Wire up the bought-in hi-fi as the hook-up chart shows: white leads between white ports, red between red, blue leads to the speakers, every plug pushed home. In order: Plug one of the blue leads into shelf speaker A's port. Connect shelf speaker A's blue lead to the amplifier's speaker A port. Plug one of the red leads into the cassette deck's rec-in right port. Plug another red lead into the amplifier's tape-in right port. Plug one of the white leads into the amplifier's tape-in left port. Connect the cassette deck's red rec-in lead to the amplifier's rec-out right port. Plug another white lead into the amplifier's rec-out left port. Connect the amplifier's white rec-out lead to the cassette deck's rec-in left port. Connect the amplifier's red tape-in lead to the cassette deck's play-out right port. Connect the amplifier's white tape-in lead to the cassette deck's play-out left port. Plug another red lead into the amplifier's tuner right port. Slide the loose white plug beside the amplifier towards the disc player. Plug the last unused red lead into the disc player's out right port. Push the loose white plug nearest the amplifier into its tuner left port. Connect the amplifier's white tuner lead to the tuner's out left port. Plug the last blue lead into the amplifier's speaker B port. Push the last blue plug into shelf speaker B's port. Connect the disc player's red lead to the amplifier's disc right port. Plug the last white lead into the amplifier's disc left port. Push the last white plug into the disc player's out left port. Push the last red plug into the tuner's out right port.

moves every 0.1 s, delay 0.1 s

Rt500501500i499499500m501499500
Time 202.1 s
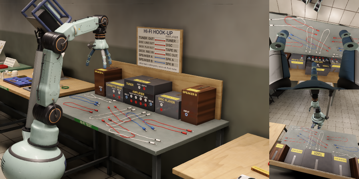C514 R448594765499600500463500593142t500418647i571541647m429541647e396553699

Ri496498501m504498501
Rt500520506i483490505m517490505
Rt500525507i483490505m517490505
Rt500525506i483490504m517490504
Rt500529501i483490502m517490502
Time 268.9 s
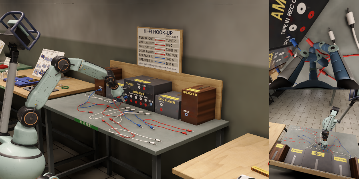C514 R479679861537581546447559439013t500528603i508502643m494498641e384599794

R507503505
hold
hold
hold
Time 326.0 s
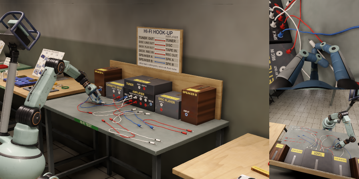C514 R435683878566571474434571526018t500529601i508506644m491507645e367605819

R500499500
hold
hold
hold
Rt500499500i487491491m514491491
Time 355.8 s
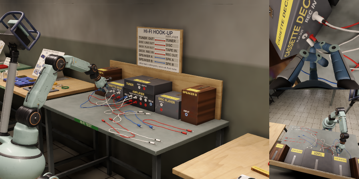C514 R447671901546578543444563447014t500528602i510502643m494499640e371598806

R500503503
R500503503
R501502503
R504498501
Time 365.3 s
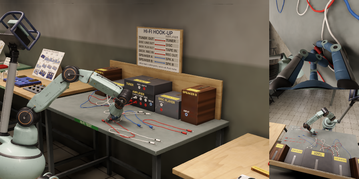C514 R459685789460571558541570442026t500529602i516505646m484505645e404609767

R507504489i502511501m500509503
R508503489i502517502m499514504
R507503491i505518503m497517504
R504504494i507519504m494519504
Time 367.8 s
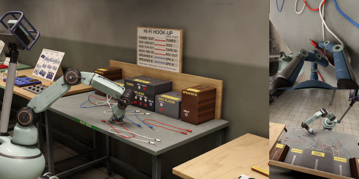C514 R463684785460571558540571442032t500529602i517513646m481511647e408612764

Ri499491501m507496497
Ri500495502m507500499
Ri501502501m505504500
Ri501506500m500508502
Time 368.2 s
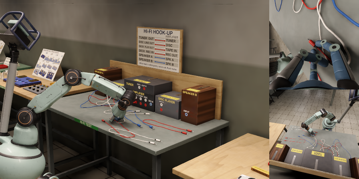C514 R463685784460571558540570442023t500529602i516503647m488506645e408613764

Rm495512504
Ri501506500m490514505
Rm487515505
Rm487514505
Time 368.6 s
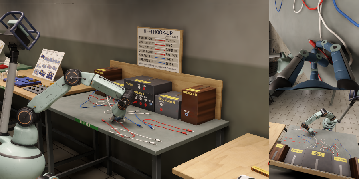C514 R463685785460571558541570442024t500529602i516506646m488508645e408613765

Rm486514505
Ri492497500m492508504
Ri485493491m497502502
Ri485493491m499500501
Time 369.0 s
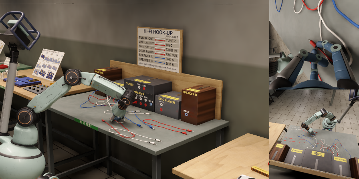C514 R463685785460571558541570442023t500529602i513506646m487508645e408613764

Ri485493491m513493494
Ri486494489m515493491
Ri486495489
Ri485498489m512496493
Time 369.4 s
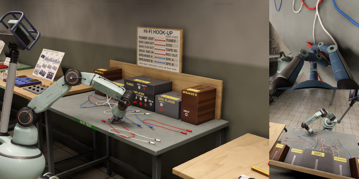C514 R463686784460571558540570442014t500529602i505498640m489503644e408613764

Rt500499498m512498494
hold
Rt500499498i485500491
hold
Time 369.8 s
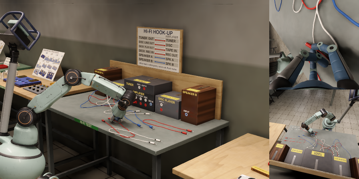C514 R463686784460571558540570442014t500528600i505497639m488502644e408613764

hold
hold
R500496500
R500491500
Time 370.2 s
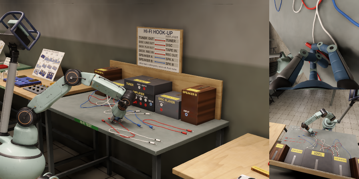C514 R463685784460571558540570442014t500528600i505497640m488502644e408612764

R500489500
R500490500
hold
hold
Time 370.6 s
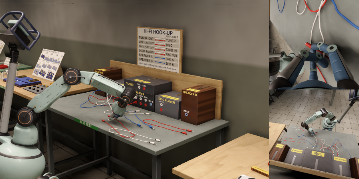C514 R463681784460571558541570441014t500527600i505497640m488502644e407611765

R500500500
hold
R500499500
R500494500
R501487502500502500500
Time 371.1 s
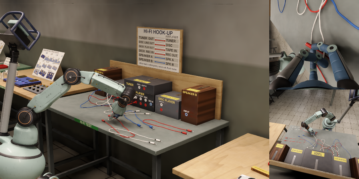C514 R463680784460571558540570442014t500528600i505497640m488503644e407611764

R505481510500509500500
R510479519500517500500
R514482529500526500500
R518487536500532500500
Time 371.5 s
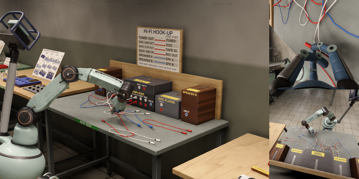C514 R468672792475571566525570433013t500527600i504497639m488503644e401605767

R520490540500536499500
R520494540501537499500
R520497541501537499500
R520500541500536499500
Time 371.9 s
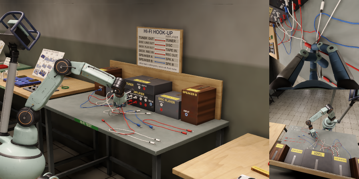C514 R478669810512571569487571430013t500527600i504497639m488503644e389596774

R520503542500537500500
R521507542500537500500
R521511541499536499500
R521514541499534499500
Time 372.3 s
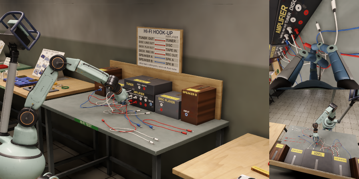C514 R488673827545572553452570446013t500527600i504497639m489503644e381593782

R523515537500526499500
R524514530500516499500
R520511521500508499500
R513507513
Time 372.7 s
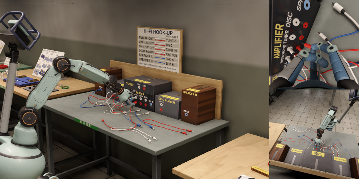C514 R498678839558572539440570461013t500527600i504497640m489503644e386599789

R506503506
R502501501500500499500
hold
R500500500
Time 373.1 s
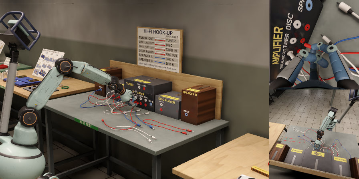C514 R499679841559571538440570461013t500527600i504497640m489503644e387600790

hold
R501501500
R502502500
R504503500
R505503500500501499500
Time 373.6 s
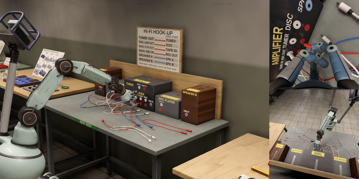C514 R500680841559571538441570461013t500527600i504497640m489503644e388600790

R505503500
R503503502
R502503503
R501503504
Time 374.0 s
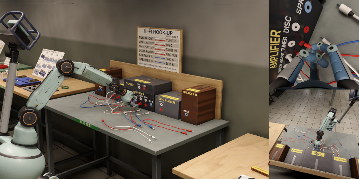C514 R502681841560571538441571461013t500528600i504497640m489503644e390602791

R501502504
R501502503
R500502504
R498498506
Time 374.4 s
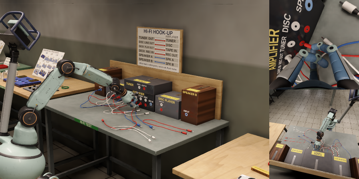C514 R502682843560571538441571461013t500527600i504497640m489503644e390602792

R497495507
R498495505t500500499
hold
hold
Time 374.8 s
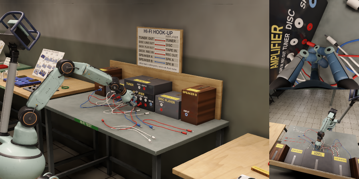C514 R501680845560571538441571461014t500528599i490494630m496505641e389602792

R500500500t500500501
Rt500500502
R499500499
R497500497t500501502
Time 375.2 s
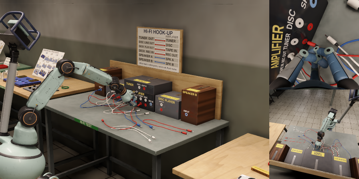C514 R501680845560571538441571461014t500528600i490494629m497504641e389602792

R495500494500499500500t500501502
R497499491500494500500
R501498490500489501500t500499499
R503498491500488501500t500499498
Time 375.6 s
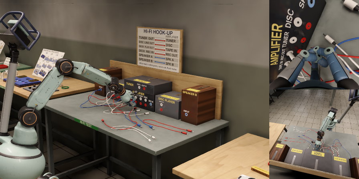C514 R500680842557571541443571458014t500529602i490494629m497504641e389601790

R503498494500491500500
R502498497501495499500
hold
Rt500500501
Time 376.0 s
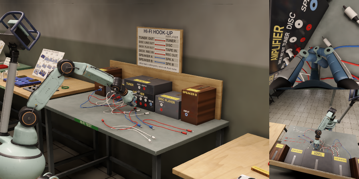C514 R501679840552570548448571452014t500528599i490494629m497504641e391602788

Rt500500502
Ri508504508m491503505
Rt500501502i513507511m487505506
Ri513507511
Rt500500498i514508510
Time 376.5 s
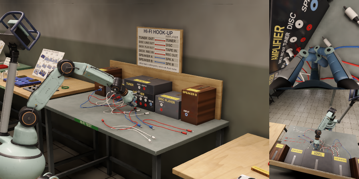C514 R501679840552570548448571452014t500528602i498498637m488508645e391602788

Ri513508507
Ri512508505
Ri510506503
hold
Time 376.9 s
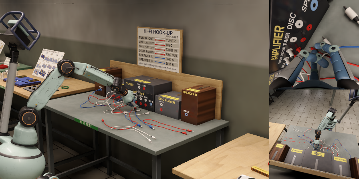C514 R501679840552570548448571452024t500528600i512507645m484509647e391602788

Rt500500501
Rt500500502
hold
Rt500500502
hold
R499500500500499500500
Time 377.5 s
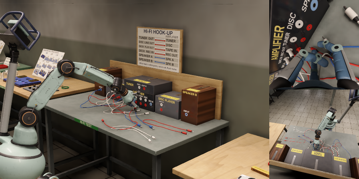C514 R501679840552570548448571452028t500528602i517510646m484509647e391601788

R497499498500495500500
R494497495500489500500
R490494492500481500500
R487493491499476500500
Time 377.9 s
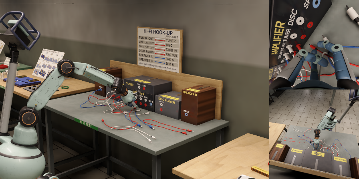C514 R498678838544570556457571444028t500528603i517510646m484509647e392601786

R488494492500479500500
R492496495500485501500
R496498497500492501500
R499500499500497500500
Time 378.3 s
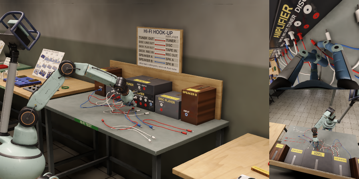C514 R494676836530571564470571436028t500528602i517510646m484509647e394603783

hold
hold
hold
hold
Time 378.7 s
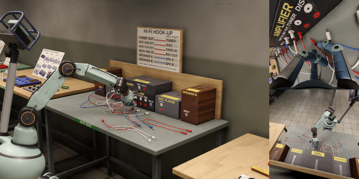C514 R494676836530571564471571435028t500528603i517510646m484509647e394603783

R499504505500503500500
R498509511500505500500
R497514514501507500500
R498518514501507500500
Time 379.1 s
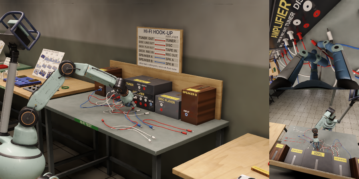C514 R493679840534570562467571438028t500528602i517510646m484509647e393602785

R499517509500505500500
R500513504
R500507501
hold
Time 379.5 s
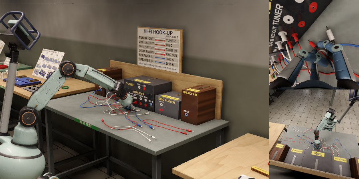C514 R493685842536570561464571439028t500528603i517509646m484509646e394603787

Ri499500501m499501500
Ri499501502m498502501
Ri499502502m498503501
R501501500i500503501m497504501
R501502499i501504500m497504501
Ri502505500m498504501
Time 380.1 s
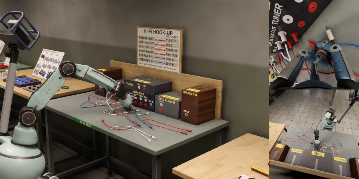C514 R493685842537570561464571439027t500528603i515509647m483509646e394603787

hold
hold
hold
R500504499
hold
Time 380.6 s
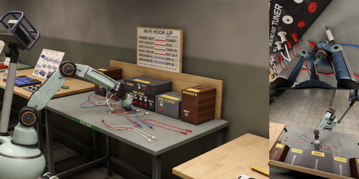C514 R493685842537570561464571440028t500528603i516509646m483509646e394603787

R500504499
Ri502501502m502502501
R500504500i503502502m503504501
Ri504504503m503506502
Ri492498501m510501501
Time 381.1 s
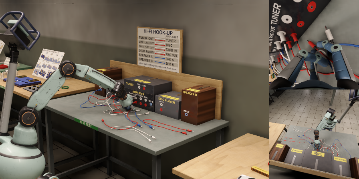C514 R493685842537570561464571440026t500528603i516507646m484507646e394603787

Ri485494493m516494492
Ri486494493m514494492
Ri492498495m507498495
Ri492501497m507501497
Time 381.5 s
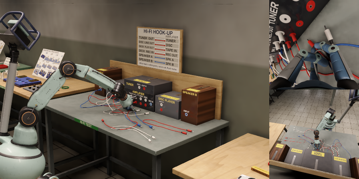C514 R493686842536571561464571439015t500528603i509503644m491503644e394604787

hold
hold
Rt500500498
hold
hold
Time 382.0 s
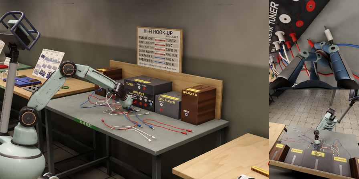C514 R493686842536571561464571439016t500528601i509504644m491504644e394604787

R500496500
R500491499
R500489499
R500490500
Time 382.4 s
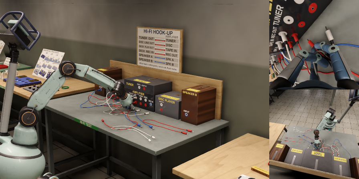C514 R493683842536570561464571439016t500528600i509504645m491504644e393603786

hold
R500499500
R500500500
hold
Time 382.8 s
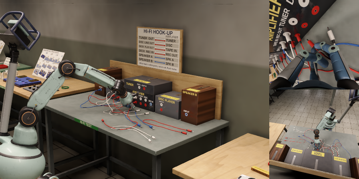C514 R493682842536570561464571439016t500528600i509504645m491505644e393602786

Rt500499499i490495496m510495496
Ri486492490m514492490
Ri486493490
Ri486497491m514496491
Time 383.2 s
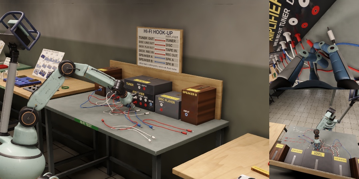C514 R493682842536570561464571439013t500527599i508499643m491499643e393602786

Rt500501501i487500493m514500493
Ri487501494
Rt500501502
hold
